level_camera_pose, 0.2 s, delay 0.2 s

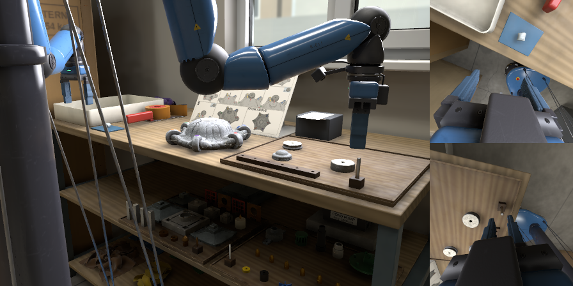R 291 187 718, 0 100 0, -33 0 -94, 27. L -491 175 1285, 0 100 0, 90 0 -44, 94. Base. Camera 296, 0 25 97, 100 1 0
R573547429500600500467500406027 L377544571500600500590500456094 B500500500

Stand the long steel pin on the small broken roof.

R574549428500600500465500406027
